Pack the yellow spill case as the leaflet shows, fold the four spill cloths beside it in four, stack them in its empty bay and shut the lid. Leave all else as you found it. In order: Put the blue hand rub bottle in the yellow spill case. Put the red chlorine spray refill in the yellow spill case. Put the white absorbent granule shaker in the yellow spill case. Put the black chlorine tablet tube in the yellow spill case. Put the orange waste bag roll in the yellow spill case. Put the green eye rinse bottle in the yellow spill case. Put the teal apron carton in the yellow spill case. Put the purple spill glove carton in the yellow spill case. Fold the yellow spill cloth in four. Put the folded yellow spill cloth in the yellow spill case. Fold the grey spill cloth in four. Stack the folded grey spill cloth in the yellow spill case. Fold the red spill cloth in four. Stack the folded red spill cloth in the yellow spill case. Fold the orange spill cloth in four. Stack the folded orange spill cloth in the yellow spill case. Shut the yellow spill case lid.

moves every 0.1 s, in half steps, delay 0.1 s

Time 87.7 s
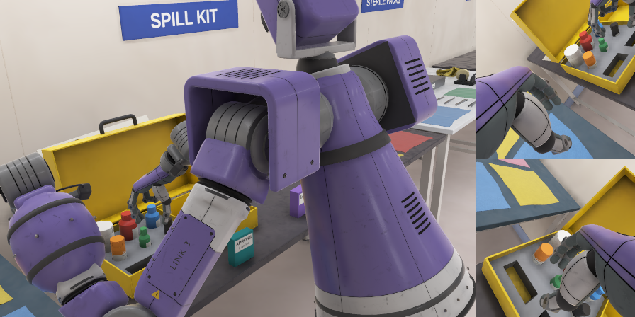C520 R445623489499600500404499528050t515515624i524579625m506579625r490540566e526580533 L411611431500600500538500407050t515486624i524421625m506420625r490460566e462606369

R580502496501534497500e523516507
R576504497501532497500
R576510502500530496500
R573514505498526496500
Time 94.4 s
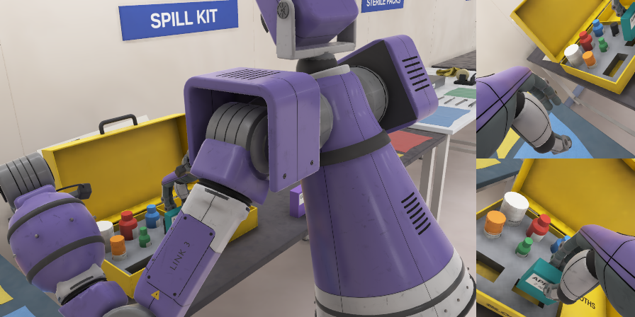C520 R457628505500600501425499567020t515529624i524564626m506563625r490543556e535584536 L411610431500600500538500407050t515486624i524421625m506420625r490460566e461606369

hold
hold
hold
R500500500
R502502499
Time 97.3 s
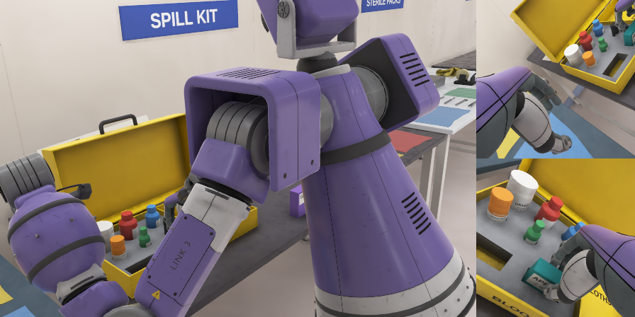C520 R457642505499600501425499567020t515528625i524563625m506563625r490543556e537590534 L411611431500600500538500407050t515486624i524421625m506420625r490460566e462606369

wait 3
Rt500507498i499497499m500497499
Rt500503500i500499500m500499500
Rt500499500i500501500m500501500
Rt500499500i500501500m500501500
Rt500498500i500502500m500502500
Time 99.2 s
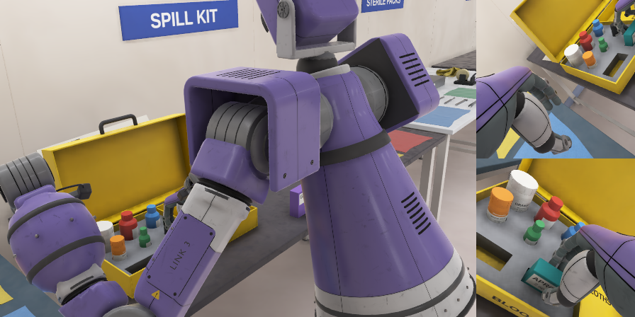C520 R457642506499600501425499567034t515522625i524571625m506572625r490540566e537590534 L411611431500600500538500407050t515486624i524421625m506420625r490460566e462606369

R504472498
R504452498
R506442499t500498500i500502500m500502500
R518442509t500493500i500508500m500507500
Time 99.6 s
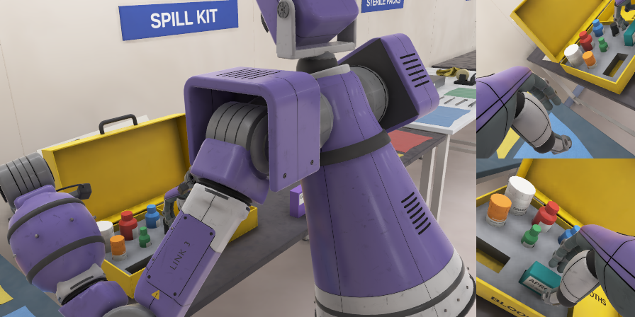C520 R457636505499600501425499567034t515522625i524571625m506572625r490540566e537588535 L411611431500600500538500407050t515486624i524421625m506420625r490460566e462606369

R533452524t500489500i500511500m500510500e530472530
R555472542e558474539
R569486558e583478540
R576496563e597480536
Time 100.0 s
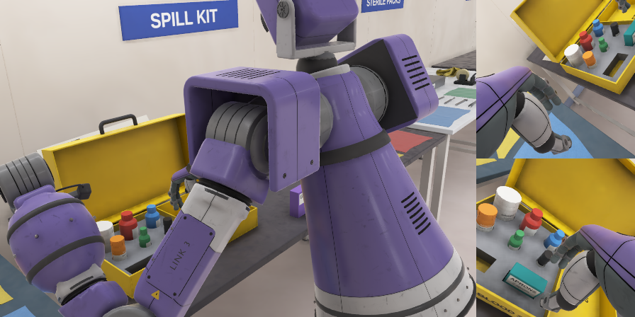C520 R464626510499600501425498567053t514513625i524581625m506581626r490540566e543583540 L410611431500600500538500407050t515486624i524421625m506420625r490460566e462606369

R579496564e603474531
R578498563e604470524
R576496563e607466516
R577496565e608462509
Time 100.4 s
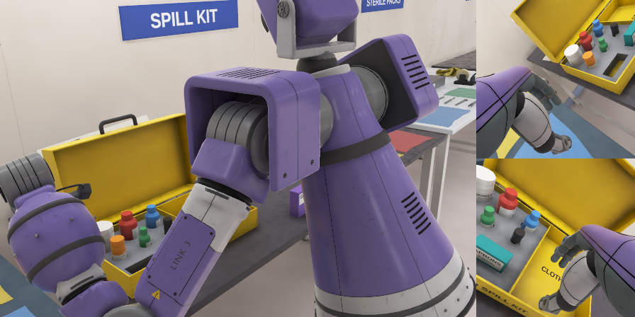C520 R480625523499600501425499567056t514511625i524582625m506582626r490540566e564578547 L411610431500600500538500407050t515486624i524421625m506420625r490460566e462606369

R578498563e607458502
R580500562
R578500558
R581500559500498500500
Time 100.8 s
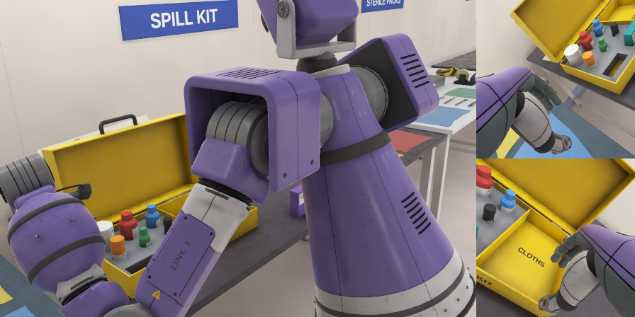C520 R497625536499600501425499567056t514511625i524582625m506582625r490540566e586569547 L411611431500600500538500407050t515486624i524421625m506420625r490460566e462606369

R583502558
R583504554
R587506552499500498500
R586506550
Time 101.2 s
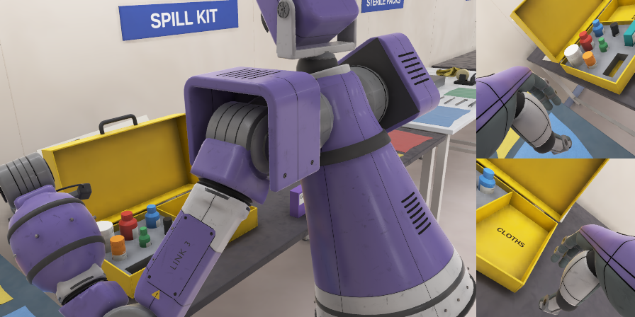C520 R514625549499600501425499566056t514511625i524582625m506582625r490540566e606558541 L411610431500600500538500407050t515486624i524421625m506420625r490460566e462606369

R586508550
R578508547
R570508540
R557510533500498500500
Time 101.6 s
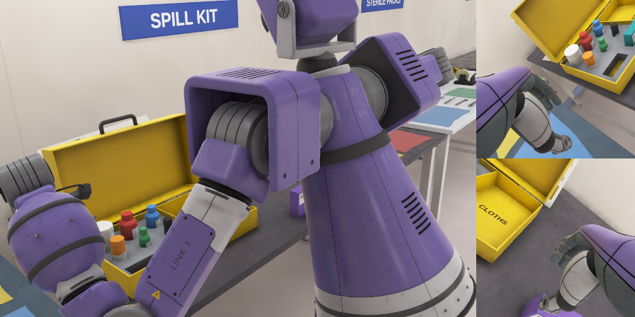C520 R532627559500600501425499566056t514511625i524582625m506582626r490540566e619548533 L411610431500600500538500407050t515486624i524421625m506420625r490460566e462606369

R545518525
R529524519499500498500
R519528511
R509532505
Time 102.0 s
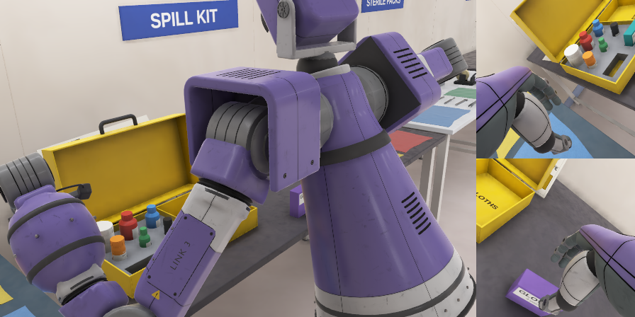C520 R542630565500600500424500565056t514511625i524582625m506582625r490540566e622544530 L411611431500600500538500407050t515486624i524421625m506420625r490460566e462606369

R504534503
R503534501
R500532500
R499528498
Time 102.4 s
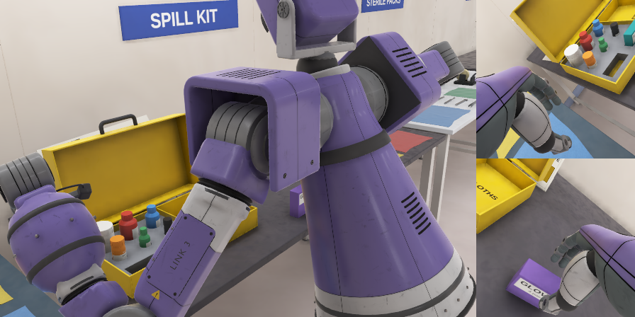C520 R544637566500600500424500565056t514511625i524582625m506582625r490540566e621546531 L411611431500600500538500407050t515486624i524421625m506420625r490460566e462606369

R500520500
R500510500
hold
R500500500
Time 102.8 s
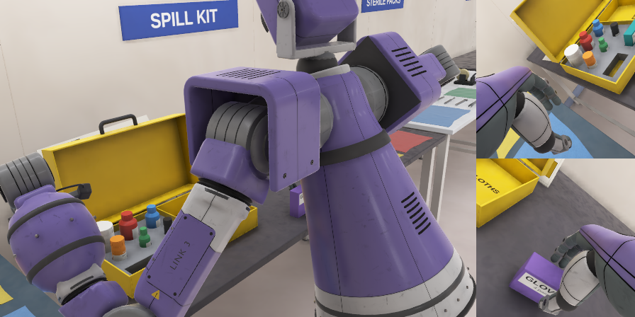C520 R543641565500600500424500565056t514511625i524582625m506582625r490540566e620548532 L411610431500600500538500407050t515486624i524421625m506420625r490460566e462606369

hold
Rt501504500i500497500m500497500
Rt501506500i500495500m500495500
Ri500495500m500495500
Rt500505500i500495500m500495500
Rt500505500i500495500m500495500
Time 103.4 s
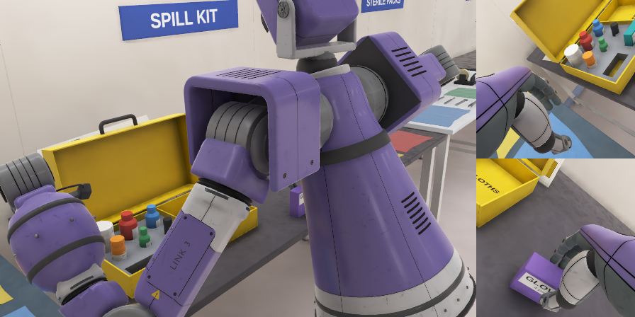C520 R543642565500600500424500565047t515516625i524578625m506578626r490540566e620548532 L411611431500600500538500407050t515486624i524421625m506420625r490460566e462606369

Ri500495500m500495500
Rt500505500i500495500m500495500
Rt500505500i500495500m500495500
Rt500506500i500495500m500495500
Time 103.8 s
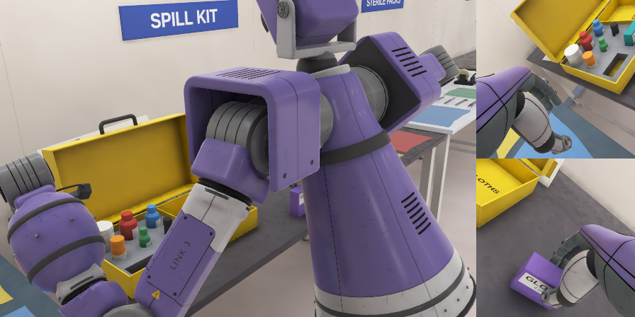C520 R543641565500600500424500565035t515521625i524572625m506571626r490540566e620548532 L411611431500600500538500407050t515486624i524421625m506420625r490460566e462606369

Rt500506500i500495500m500495500
Rt500503499i500499500m500499499
Rt500507498i499498499m500497498r500500499
Rt500512497i499496499m500495498r500500497
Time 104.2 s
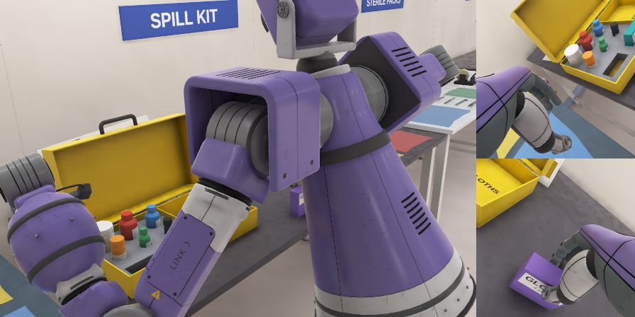C520 R543641565500600500424500565029t515524625i524568626m506568626r490540566e620548532 L411611431500600500538500407050t515486624i524421625m506420625r490460566e462606369

hold
Ri500495499r500500497
Rt501510498r500500497
hold
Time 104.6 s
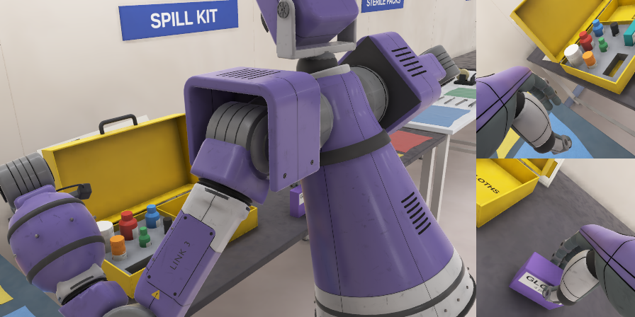C520 R544642565500600500424500565028t515526625i524568625m506568625r490540562e620548532 L411611431500600500538500407050t515486624i524421625m506420625r490460566e462606369

Rr500500497
hold
Rr500501497
hold
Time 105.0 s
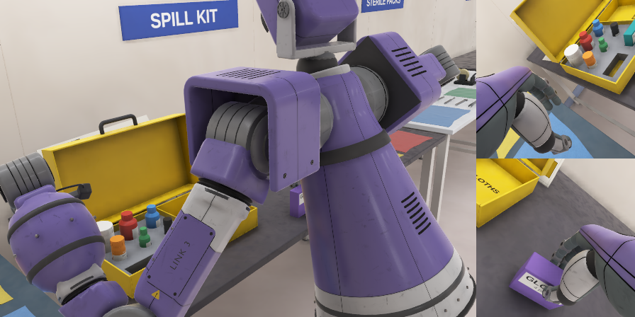C520 R543642565500600500424500565028t515525625i524568625m506568625r490540559e620548532 L411611431500600500538500407050t515486624i524421625m506420625r490460566e462606369

R500498500
R498488501r500501499
R499474503
R499456503
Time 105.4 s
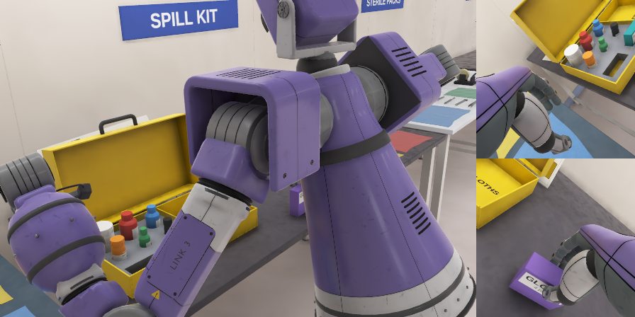C520 R543640565500600500424500565028t515525625i524568625m506568625r490542557e620548532 L411611431500600500538500407050t515486624i524421625m506420625r490460566e462606369

R495440503r500501499
R487436495e516486483
R474440488e509492491
R453454476e494508507
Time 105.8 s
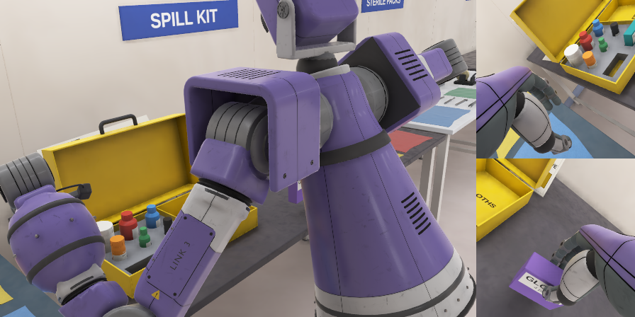C520 R541628565500600500424500565028t515525625i524568625m506568625r490543556e623544529 L411611431500600500538500407050t515486624i524421625m506420625r490460566e462606369

R436470462
R425484454498502501500
R420484452
R419488450
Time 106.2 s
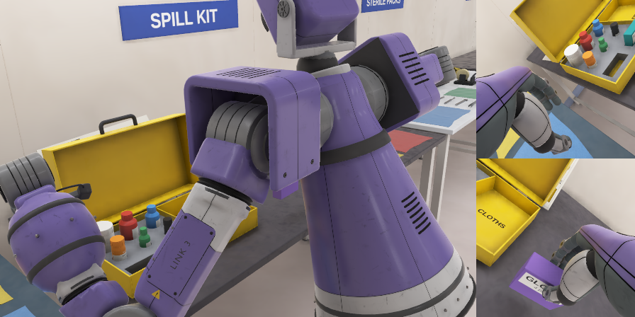C520 R528622557500600500425500566028t515525625i524568625m506568625r490543556e619548533 L411611431500600500538500407050t515486624i524421625m506420625r490460566e462606369

R421488451
R421488451501502502500
R419488450
R421490449
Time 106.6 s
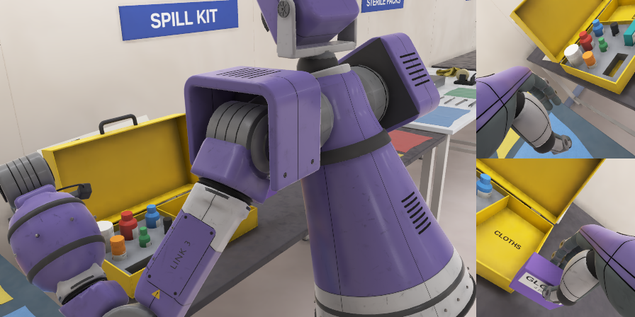C520 R511619547499600500425499567028t515525625i524568625m506568625r490543556e606557542 L411610431500600500538500407050t515486624i524421625m506420625r490460566e462606369

R422490446
R423492445e398538524
R423492444500502500500e391534518
R423494441
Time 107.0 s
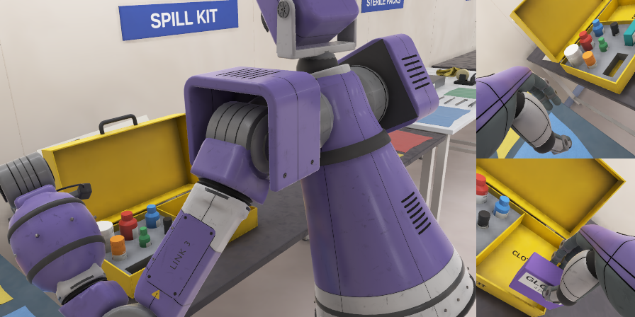C520 R494618535499600500426499567028t515525625i524568625m506568625r490543556e586567548 L411611431500600500538500407050t515486624i524421625m506420625r490460566e462606369

R425494440
R429496438
R429496438
R430498436e395518479
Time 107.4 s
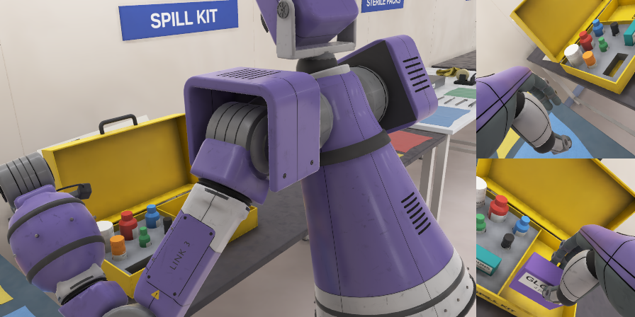C520 R479616523499600500426500567028t515525625i524568625m506568625r490543556e564574548 L411610431500600500538500407050t515486624i524421625m506420625r490460566e461606369

R429500434e399512473
R430500436e404512466
R430500436e408512459
R432500435e410510454
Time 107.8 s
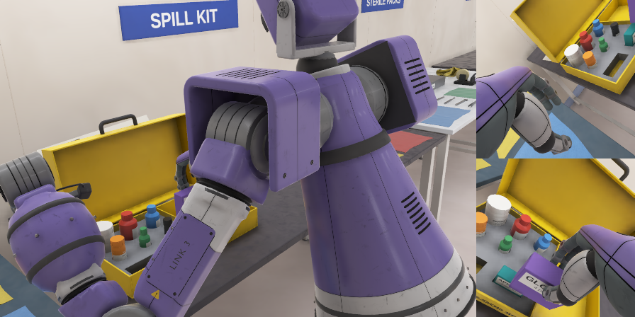C520 R464616509500600500426500567028t515525625i524568625m506568625r490543556e542577543 L411610431500600500538500407050t515486624i524421625m506420625r490460566e461606369

R431498433e414504450
R432500435e420502447
R433500437t502510498i499495499e427500444
R440500444e438498448
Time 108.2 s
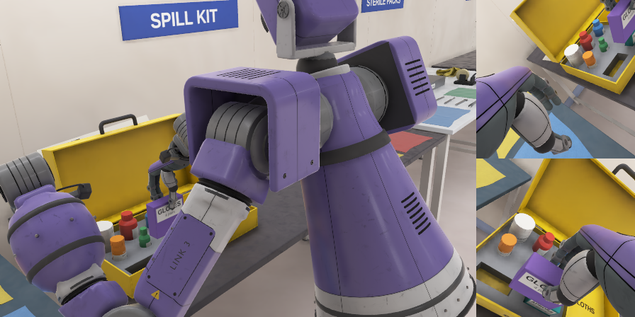C520 R449617496500600500426500567028t515525625i524568625m506568625r490543556e524579532 L411611431500600500538500407050t515486624i524421625m506420625r490460566e461606369

R448500451501500502500
R460508462
R472514473
R482522484
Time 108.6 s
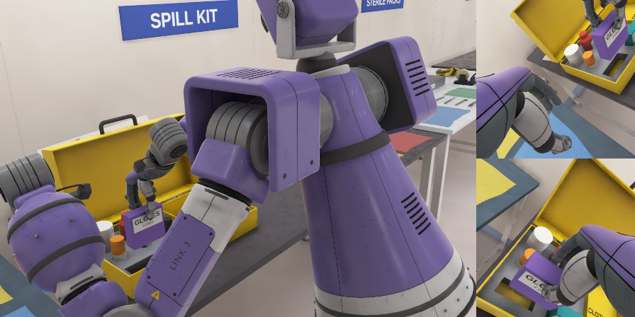C520 R439617486500600501426499568028t516525625i524568625m506568625r490543556e513579522 L411611431500600500538500407050t515486624i524421625m506420625r490460566e462606369

R489528490
R496532495
R499532498
R500530500
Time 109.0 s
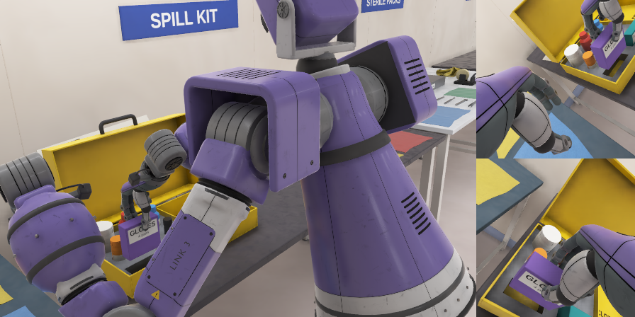C520 R437623484499600501426499567028t516525625i524568625m506568625r490543556e511581519 L411611431500600500538500407050t515486624i524421625m506420625r490460566e461606369

R500530500
R500526500
R501520502e503502501
Rt500510498
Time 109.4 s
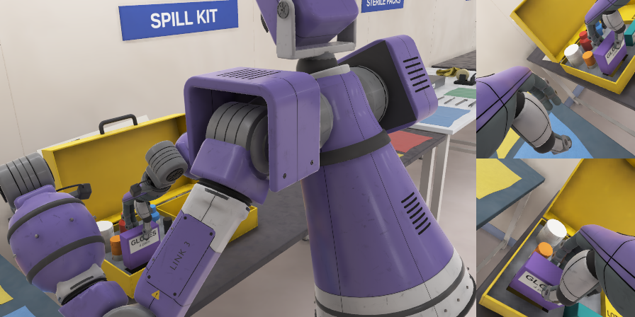C520 R437629484499600501426499567028t516525625i524568625m506568625r490543556e513584518 L411611431500600500538500407050t515486624i524421625m506420625r490460566e462606369

R500502500
hold
hold
hold
R502500499500498500500
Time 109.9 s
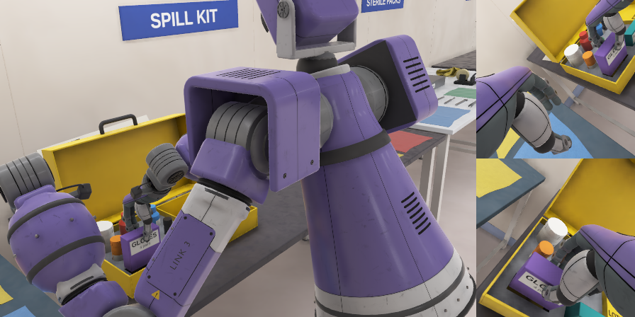C520 R437630484499600501426499567028t516525625i524568625m506568625r490543556e513584518 L411611431500600500538500407050t515486624i524421625m506420625r490460566e462606369

R503502501
R503506501
R500510500
R500512500
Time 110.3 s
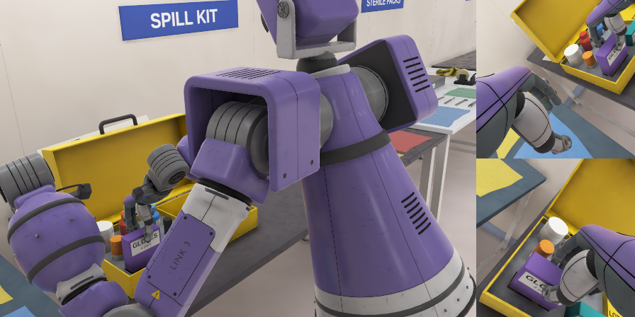C520 R437631484499600501426499567028t516525625i524568625m506568625r490543556e513584518 L411611431500600500538500407050t515486624i524421625m506420625r490460566e462606369

R500512500
R500512500
R500510500
R500510500
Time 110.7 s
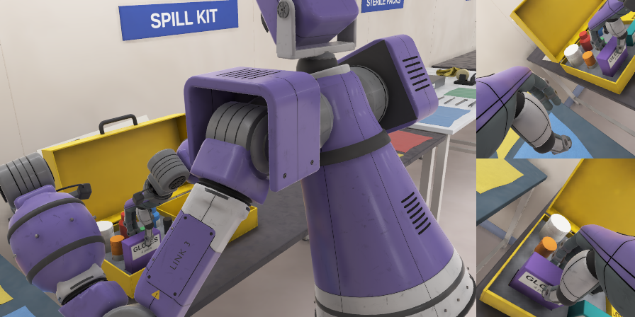C520 R437634484499600501426499567028t516525625i524568625m506568625r490543556e513585518 L411611431500600500538500407050t515486624i524421625m506420625r490460566e462606369

R500510500
R500512500
R500512500t499510498
R500512500
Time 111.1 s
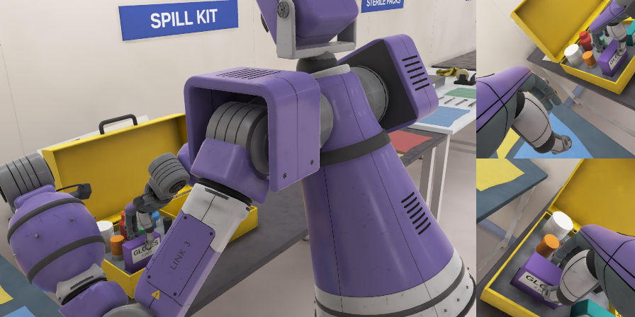C520 R437636484499600501426499567028t516525625i524568625m506568625r490543556e514586517 L411611431500600500538500407050t515486624i524421625m506420625r490460566e462606369

R500510500
R500510500
R500512500
R500512500
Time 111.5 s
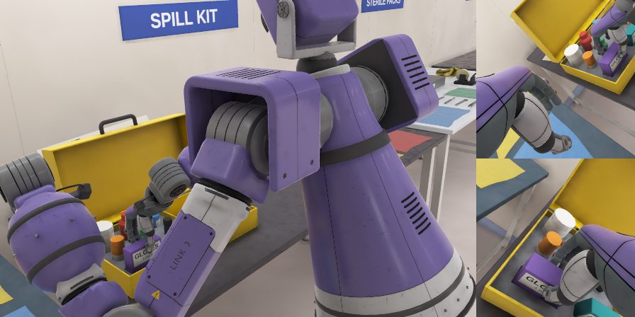C520 R437638484499600501426499567028t515525625i524568625m506568625r490543556e514588517 L411610431500600500538500407050t515486624i524421625m506420625r490460566e462606369

R500510500
R500510500
R500510500
R502508499
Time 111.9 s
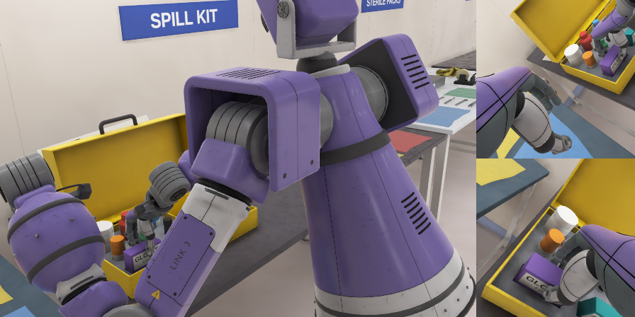C520 R437640484499600501426499567028t515525625i524568625m506568625r490543556e515589516 L411610431500600500538500407050t515486624i524421625m506420625r490460566e462606369

R500500500
R500498500
hold
Rt502510498
hold
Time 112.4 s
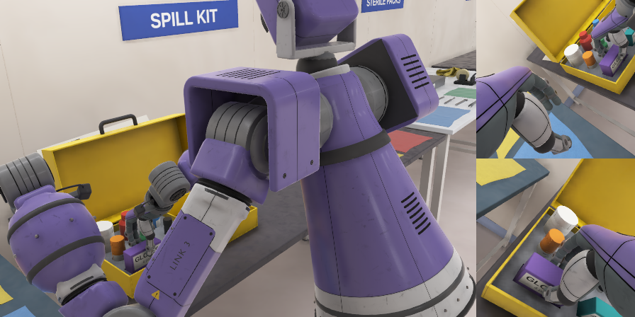C520 R437640484499600501426499567028t515525625i524568625m506568625r490543556e515589516 L411611431500600500538500407050t515486624i524421625m506420625r490460566e462606369

hold
Rt500505499i500498499m500498499
Rt499500500i500499500m500501500
Rt499499500i500501500
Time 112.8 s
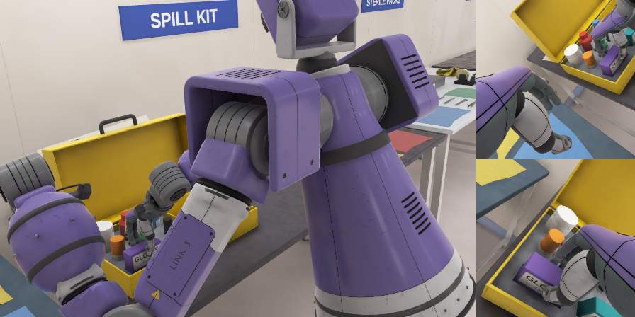C520 R437640484499600501426499567028t516525625i524568625m506568625r490543556e515589516 L411610431500600500538500407050t515486624i524421625m506420625r490460566e462606369

Rt500498500i500502500m500501500
Rt500498500i500502500m500502500
Rt500498500i500503500m500503500
Rt500496500i500504500m500505500r500499504
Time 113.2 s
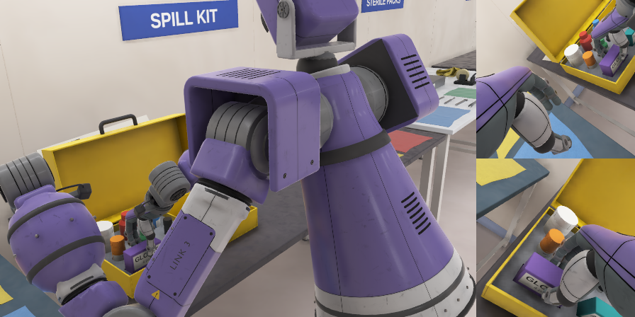C520 R437640484499600501426499567033t515522625i524570625m506570625r490543556e515589516 L411610431500600500538500407050t515486624i524421625m506420625r490460566e462606369

Rr500497506
Rm500502500r500497507
Rr500499505
Rr500500504
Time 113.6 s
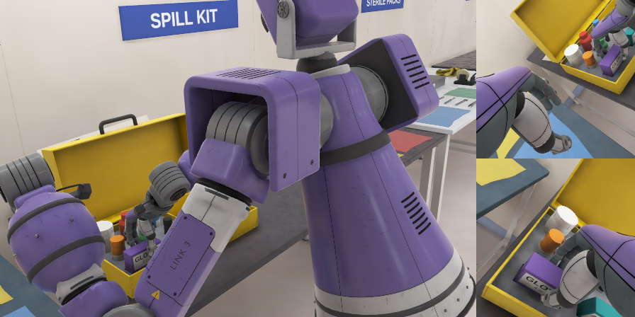C520 R437640484499600501426499567040t515519625i524574625m506574625r490540563e515589516 L411610431500600500538500407050t515486624i524421625m506420625r490460566e462606369

hold
hold
R502488499
R502472499
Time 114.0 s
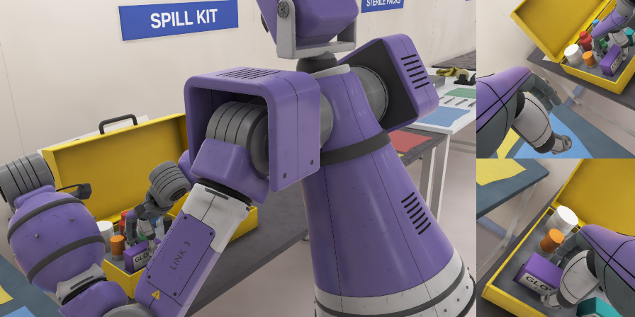C520 R437640484499600501426499567041t515519625i524574625m506574625r490540566e515589516 L411611431500600500538500407050t515486624i524421625m506420625r490460566e462606369

R504454498
R506442499500498500500t500498500i500502500m500502500
R520442510500494500500i500503500
R538450524499492498500m500502500e523476544
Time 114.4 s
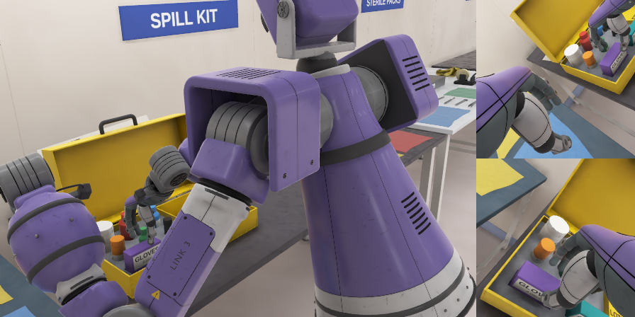C520 R439630484499600501425499566043t515518625i524575625m506575626r490540566e514586518 L411611431500600500538500407050t515486624i524421625m506420625r490460566e462606369

R557468542499486498500e547480562
R572482554499482498500e572486572
R582490561500480500500e590490575
R581490559500480500500e595486566 Lt500498500i500502500m500503500
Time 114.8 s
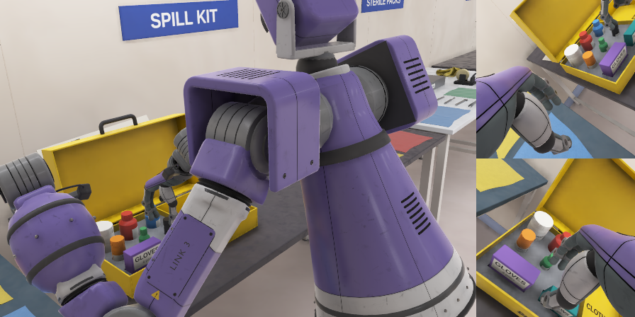C520 R451624493499600500418499558045t515517625i524577625m506577626r490540566e524582530 L411611431500600500538500407050t515486624i524421625m506420625r490460566e462606369

R583492558501480497500e602480560 L508502507500502500500t500495500m500502500
R580492557499480498500e607476553 L517504516t500498500
R581490559499478498500e615470547 L530506530500504500500t500496500i500501500m500501500
R581490559499480498500e619466537 L539508541500508500500t500501500
